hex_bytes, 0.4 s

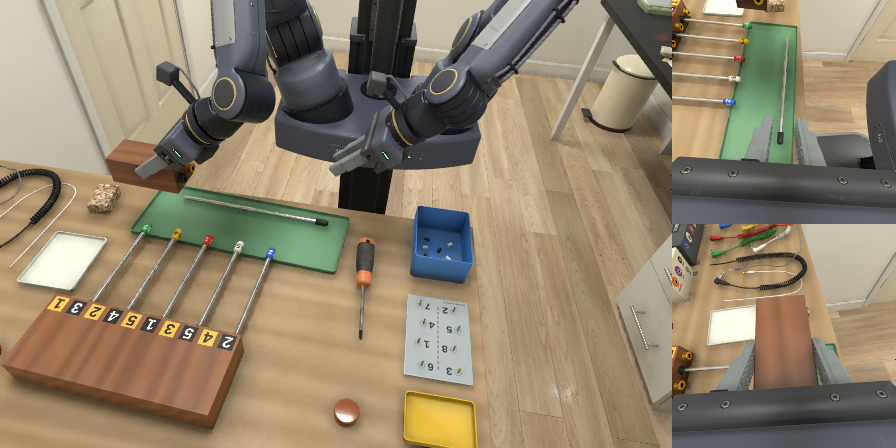R -280 473 604, -75 64 16, 21 0 98, 60. L 31 474 614, -72 68 16, 21 0 98, 24. Camera 639, 4 71 70, 100 -5 0

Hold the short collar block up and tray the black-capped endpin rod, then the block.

4DA9278EF7EF7F67EC8BE8018047FF800800800C7D
